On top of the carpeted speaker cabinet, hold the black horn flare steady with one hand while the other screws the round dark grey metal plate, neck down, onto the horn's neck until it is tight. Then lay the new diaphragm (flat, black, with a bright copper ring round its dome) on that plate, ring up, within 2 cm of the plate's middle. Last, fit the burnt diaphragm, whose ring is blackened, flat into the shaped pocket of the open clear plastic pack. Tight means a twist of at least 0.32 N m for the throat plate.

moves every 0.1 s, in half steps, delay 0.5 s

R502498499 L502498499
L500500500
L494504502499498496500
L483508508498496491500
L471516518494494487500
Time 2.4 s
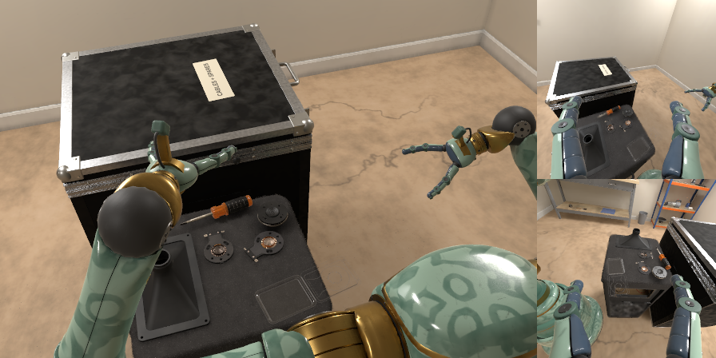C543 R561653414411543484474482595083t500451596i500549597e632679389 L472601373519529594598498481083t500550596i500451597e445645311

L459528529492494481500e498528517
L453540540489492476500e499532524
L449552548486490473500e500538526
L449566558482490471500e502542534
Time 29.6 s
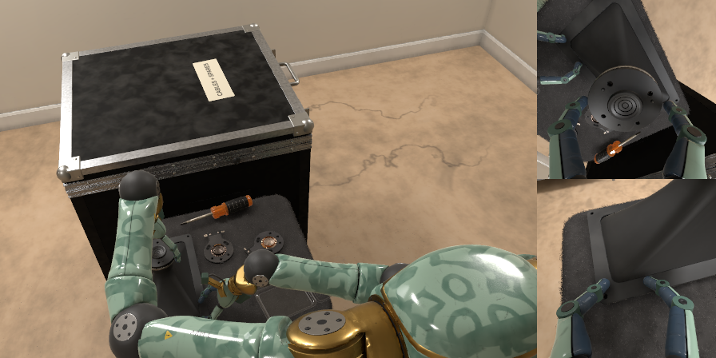C543 R460717388429570497495500600033t500478596i500522597e553689377 L440693406500600500402500519075t500543596i500457597e449662344

L502498499500466500500
hold
hold
Lt500497500i500503500
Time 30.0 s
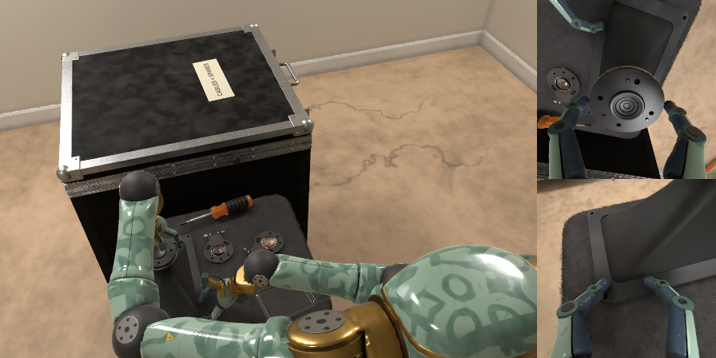C543 R460717388429570497495500600033t500478596i500522597e553689377 L440693406500600500416500446075t500543596i500457597e449663344

Lt500495500i500504500
Li500504500
Lt500497500i500504500
Lt500502500i500505500
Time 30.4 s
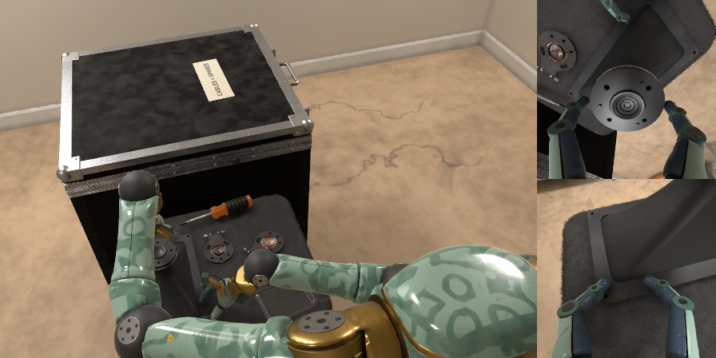C543 R460717388429570497495500600033t500478596i500522597e553689377 L440693406500600500440500420072t500542596i500459597e450664345

Li500501500
Lt500494501i500510501
L503498498t500485501i500521500
Lt500478500i500531496
Li500531496
L503498498500504500500t500479499i500532495
L503498498500536500500
L503498498500576500500
L502498499500598500500
L502500499500604500500
Ri500507502 L502498499501604502500
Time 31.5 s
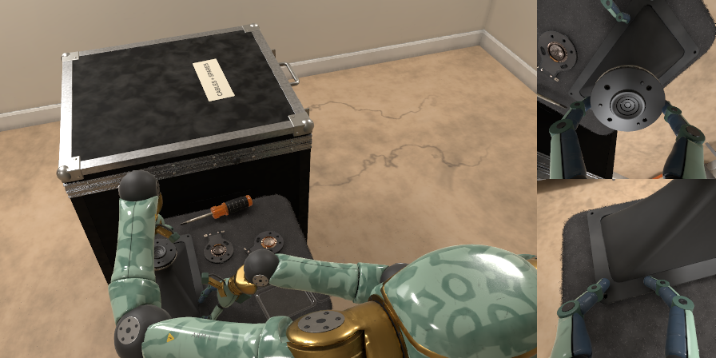C543 R460717388429570497495500600033t500478597i500522597e553689377 L440693406500600500440500420064t500538597i500464597e450664345

L502498499501606502500
L502498499500606500500
Rt500498500 L502498499500606500500
L500498500500604500500
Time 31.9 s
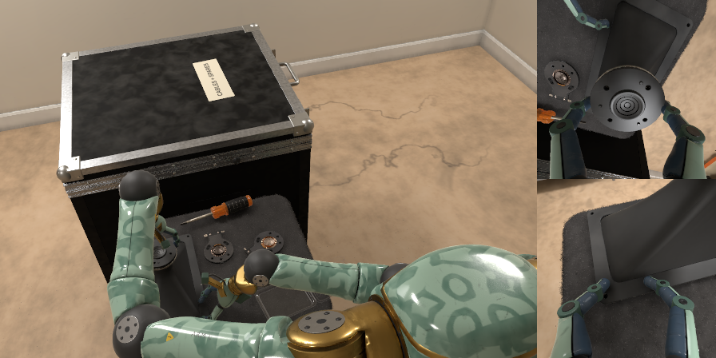C543 R460717388429570497495500600033t500478597i500522597e553689377 L440693406500600500411500455063t500538597i500463597e449663344

Ri500507501 L499498498500604500500
L499498498501606502500
L500498500501606502500
L500498500500604500500
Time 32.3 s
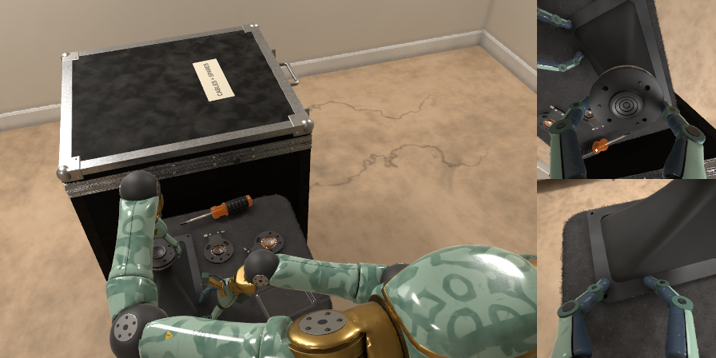C543 R460717388429570497495500600033t500478597i500522597e553689377 L440693406500600500405500530063t500537597i500463597e449661344

L500498500500604500500
L500498500500606500500
Rt500499500 L498498501501606502500
L498498501501606502500
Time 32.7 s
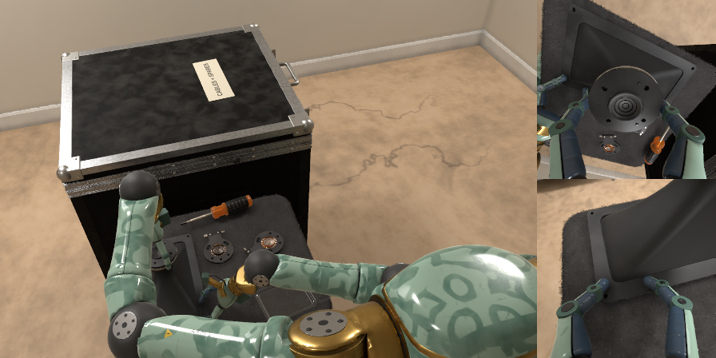C543 R460717388429570497495499600034t500477596i500522597e553689377 L440693406500600500461500592064t500536597i500462597e448660344

L500498500500606500500t500482499i500535494
L500498500500604500500
Ri500506501 L501498502500604500500
L501498502500606500500i500533495
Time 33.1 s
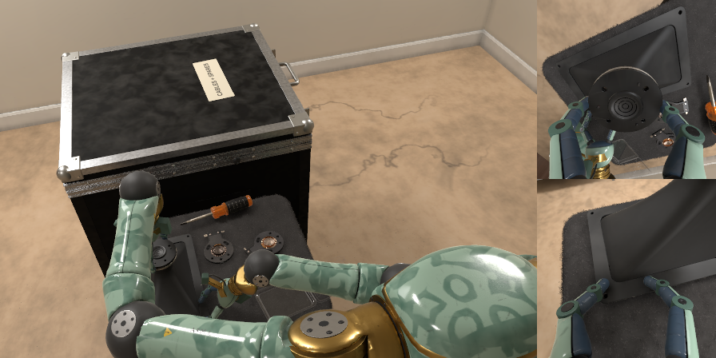C543 R460717388429570497495499600034t500477596i500522597e553689377 L440694405501600500536500593063t500536597i500462597e448659344

L501498502502606499500
Rt500500501 L501498502502604499500
L501498502500606500500
L503498500500606500500
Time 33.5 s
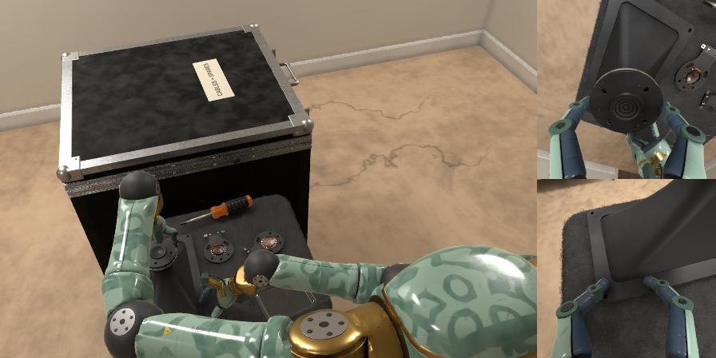C543 R460717388429570497495499600034t500477596i500522597e553689377 L440694405500600499586500550063t500537597i500463597e448658343

L503498500502606499500t500479499i500530495
L503498500502606499500
R504510502 L503498500500602500500
L503498500500570500500
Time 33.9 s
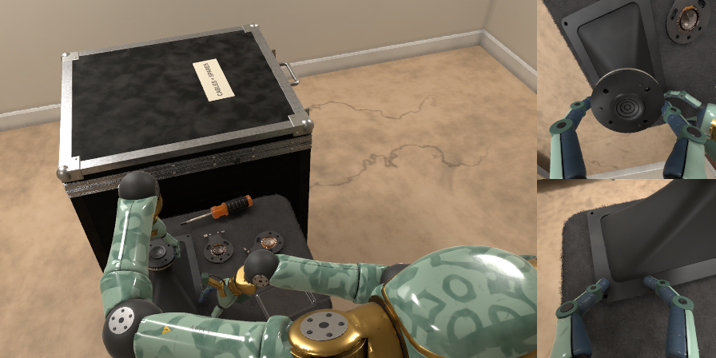C543 R460717388429570497495499600034t500477596i500522597e553689377 L440694405501600499597499476063t500538597i500464597e448657343

L503498500500530500500
hold
Rt500501500
Lt500482500i500526497
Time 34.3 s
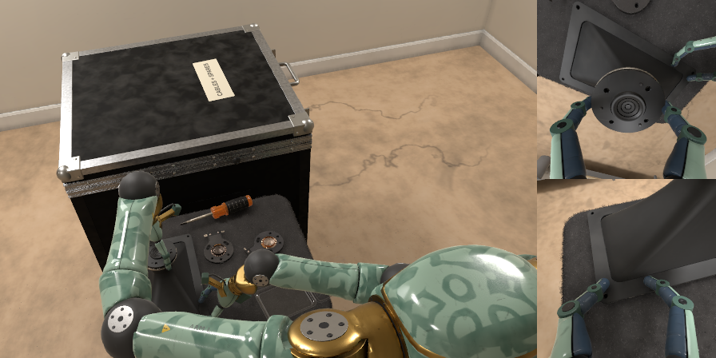C543 R460717388429570497495500600034t500477597i500522597e553689377 L440694405500600500552500415063t500539596i500465597e447656343

L503498500500498500500t500492501i500511500
L503498500500494500500t500501500i500499500
L503498500500478500500t500503500i500497500
L502498499500458500500t500504500i500495500
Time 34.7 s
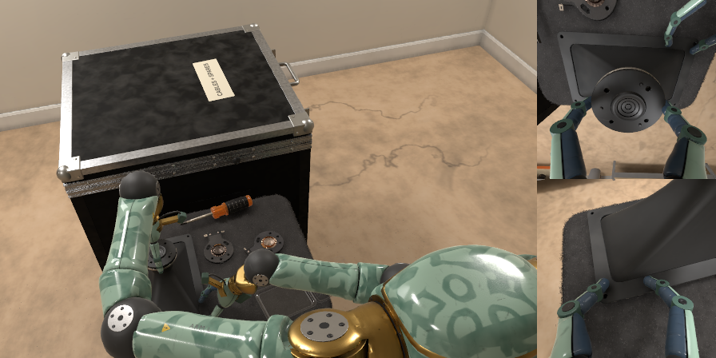C543 R460717388429570497495500600034t500477597i500522597e553689377 L440694406500600500524500403063t500539596i500465597e447656343

L503498498500428500500t500503500i500494500
Rt500501499 L503498498500402500500t500501500
L503498500500386500500
L503498500500382500500t500499500
Rt500502500i500506501 L502498499500382500500
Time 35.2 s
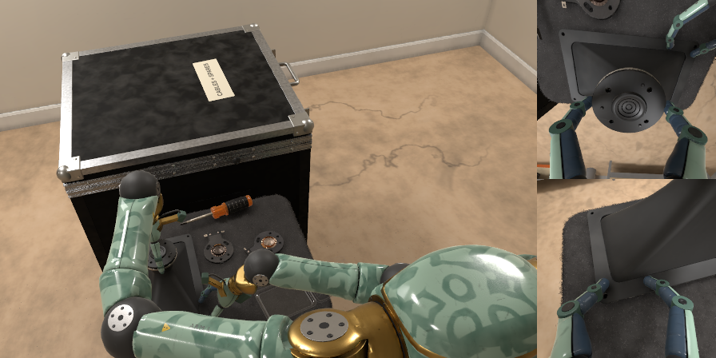C543 R460717388429570497495500600034t500477597i500522597e553689377 L440694406500600500534500406069t500543596i500463597e448656343

L503498498500382500500
L503498498500382500500
R506510501 L502498499500382500500
L502498499498382501500
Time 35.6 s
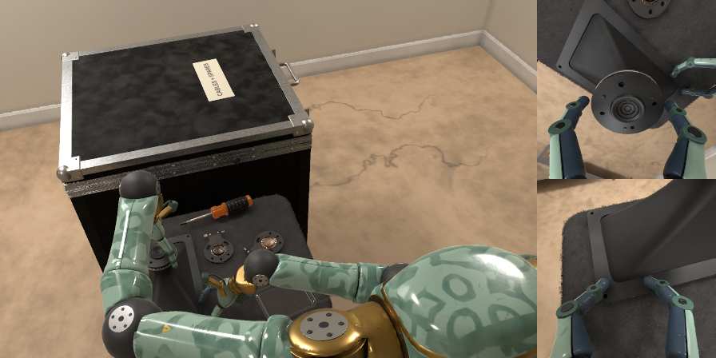C543 R460717388429570497495500600033t500477596i500522597e553689377 L440694406500600500588500453076t500544596i500457597e448657344

R504512502 L502498499498382501500
Rt500501501 L503498498501382502500
L502498499501382502500
R504510502 L502498499500382500500
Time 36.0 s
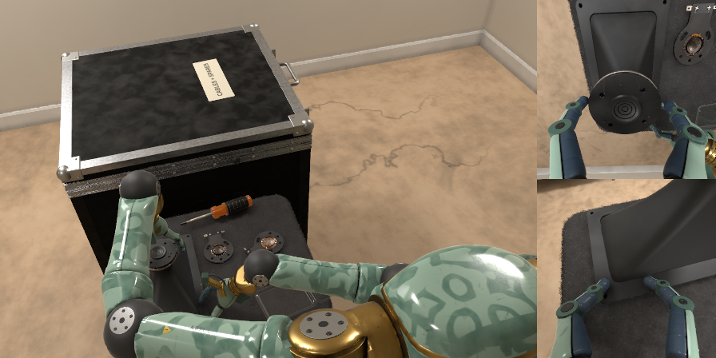C543 R460717388429570497495500600033t500478596i500522597e553689377 L440694406501600500593499536075t500544596i500457597e448658344

L503500500500382500500
Rt500500501 L502498499500382500500
Ri500505501 L502498499500382500500
L502498499500382500500
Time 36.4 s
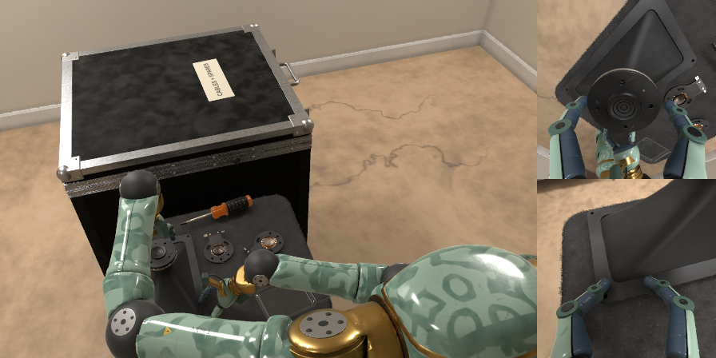C543 R460717388429570497495500600033t500478596i500522596e553689377 L440694406500600500543500590075t500544596i500457597e448659344

L502498499500382500500
Rt500500499 L502498499500382500500
Rt500500499 L503498498500382500500
L503498498500382500500
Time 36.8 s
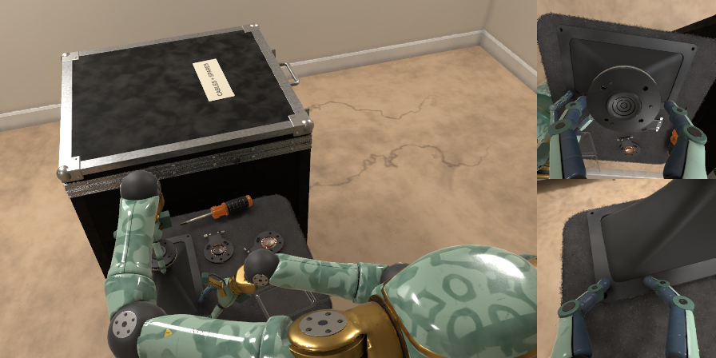C543 R460717388429570496495500600033t500478597i500522597e553689377 L440693406500600500449500586075t500544596i500457597e449660344

L502498499500382500500
Rt500501501i500505502 L503498500500382500500
L502498499500386500500
L502498499500422500500
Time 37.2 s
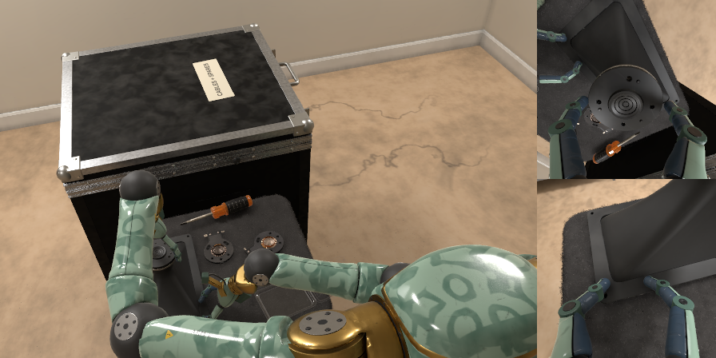C543 R460717388429570496495500600033t500478596i500522596e553688377 L440694406500600500401500517075t500544596i500457597e449662344

L502500499500466500500
hold
hold
Lt500497500i500503500
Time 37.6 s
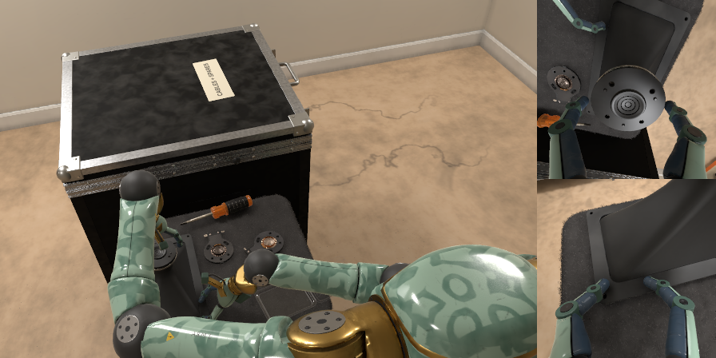C543 R460717388429570497495500600033t500478596i500522596e553689377 L440693406500600500417500445075t500544596i500457597e450663345

Lt500495500i500504500
Lt500495500
Lt500499500i500504499
Lt500501501i500504500
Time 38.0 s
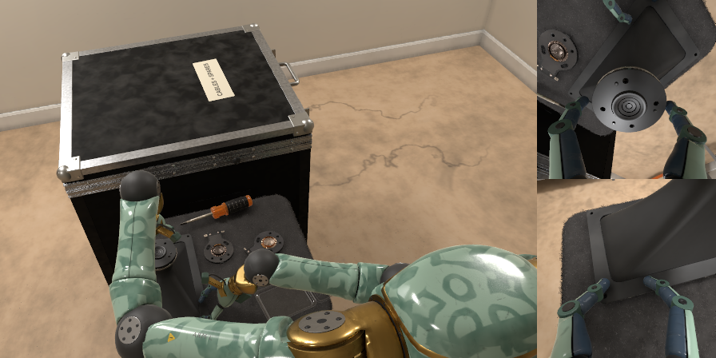C543 R460717388429570497495500600033t500478597i500522597e553689377 L440694406500600500441500419073t500542596i500459597e450664345

Li500504500
Lt500501500i500505500
Li500505500
Lt500493500i500508500
Lt500485501i500519499
L503498498500502500500t500478500i500530495
L503498498500534500500t500479500i500531495
L502498499500576500500t500477499i500532494
L502498499500600500500
Rt500500499i500506501 L502498499500604500500t500478499
L502498499501606502500
L502498499501606502500
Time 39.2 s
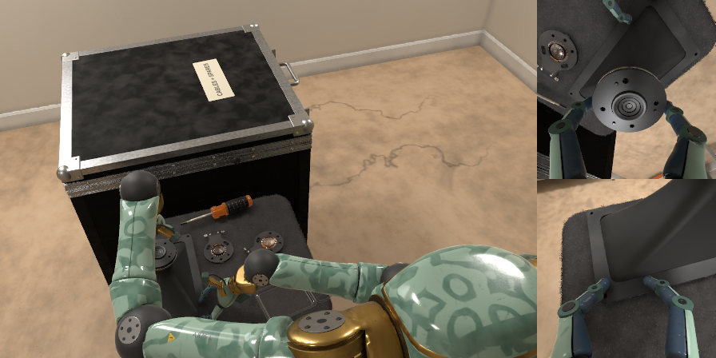C543 R460717388429570497495500600033t500478597i500522597e553689377 L440694406500600500439500421063t500540596i500466597e450664345

L500498500500606500500
R506512501 L500498500500606500500
Rt500501501 L501498502501606502500
Ri500505502 L501498502501606502500
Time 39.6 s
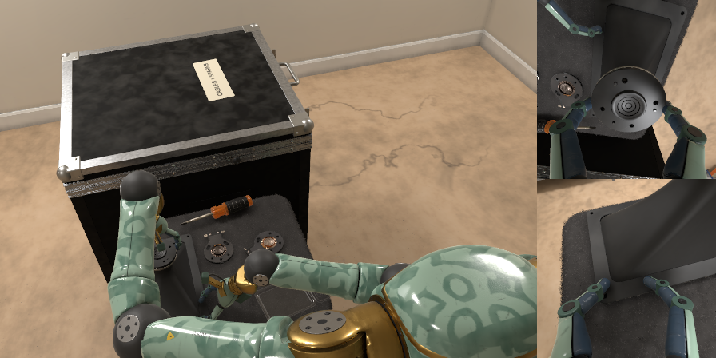C543 R460717388429570497495500600033t500478597i500522597e553689377 L441694406501600500404500471063t500539596i500465597e449662345

Rt500500501 L501498502500606500500t500482499
R504512502 L501498502500606500500
L501498502500606500500
L501498502500606500500
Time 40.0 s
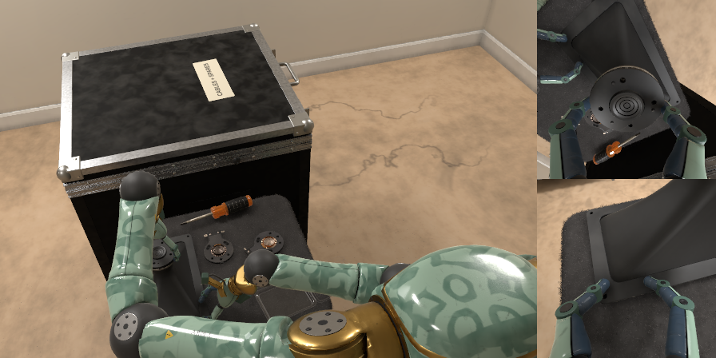C543 R460717388429570497495499600033t500478596i500522596e553689377 L440694406500600500416500555063t500537597i500464597e449661344

R504510502 L501498502500604500500
L501498502503604500500
L501498502503606500500
R504510499 L501498502500606500500
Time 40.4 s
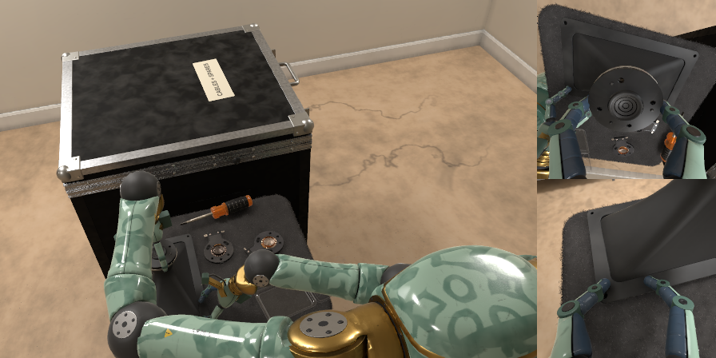C543 R460717388429570497495499600033t500478596i500522597e553689377 L440694406500600500478500598063t500536597i500462597e448659344

L501498502500606500500
Ri500504501 L501498502500606500500
Rt500499500 L503498500500606500500
L504498502502606499500
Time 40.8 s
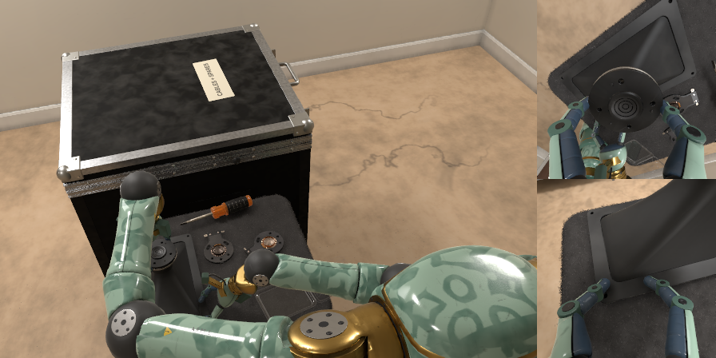C543 R460717388429570497495500600033t500478596i500522597e553689377 L440694406500600500544500590063t500536597i500463597e448659344

Rt500498500i500503501 L504498502502606499500
L503498500500606500500
Rt500498501 L504498502500606500500
Ri500503501 L504498502502606499500
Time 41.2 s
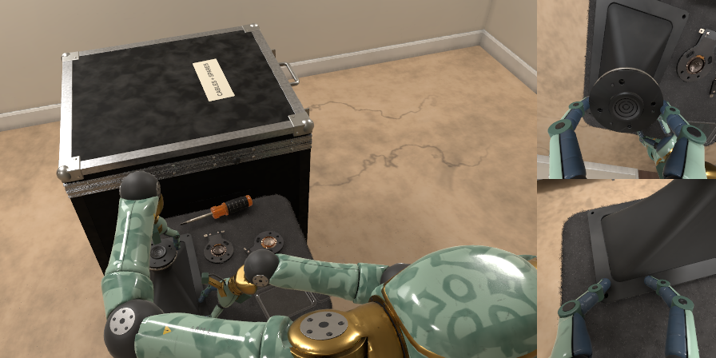C543 R460717388429570497495499600033t500479596i500523597e553689377 L440694405500600499597500524063t500537596i500463597e448658344

Rt500498501 L503498500502606499500i500535493
L504498499500604500500
Ri500502501 L504498499500572500500
L504498499500530500500i500533494
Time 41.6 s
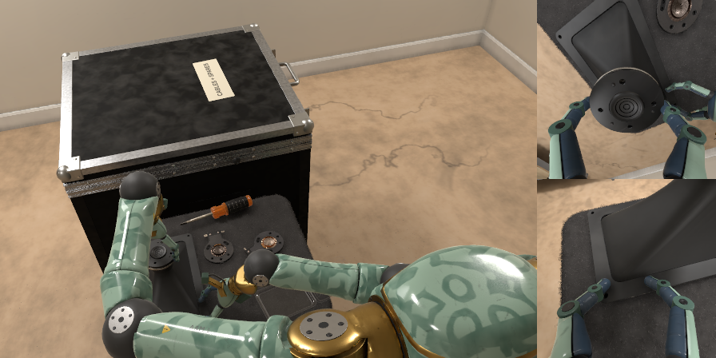C543 R460717388429570497495499600033t500478596i500523597e553689377 L440694406500600499586500450063t500537596i500464597e448657344

hold
hold
Rt500497500 L503498498499498498500t500488500i500521498
L503498498499492498500t500498500i500504500
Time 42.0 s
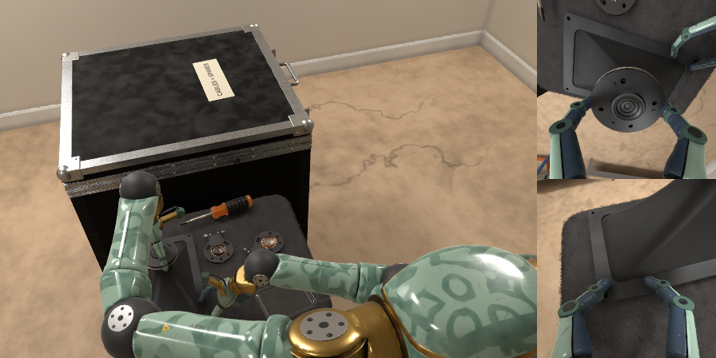C543 R460717388429570497496500600033t500478597i500523597e553689377 L440694406500600500530500405063t500538596i500464597e447656343

L504498499500474500500t500502500i500498500
R504510499 L504496499500452500500t500504500i500497500
Ri500502502 L503496498500422500500t500505500i500495500
L500498497500398500500t500504500i500495500
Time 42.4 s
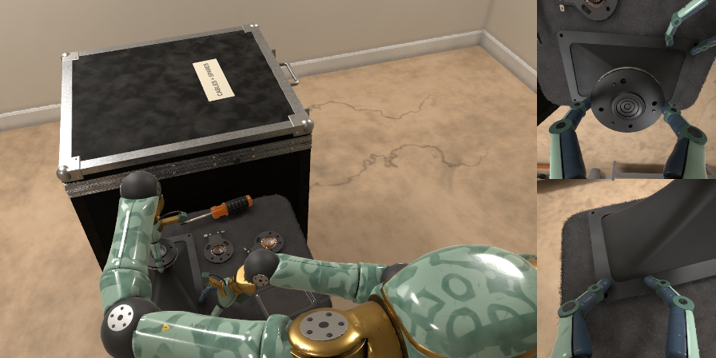C543 R460717388429570497496500600033t500478597i500522597e553689377 L440694406500600500524500403063t500538596i500464597e447656343

L500498497500386500500t500502500
Rt500498501i500501501 L503498498500382500500t500499500i500498500
L503498498500382500500
Rt500499501 L502500499500382500500
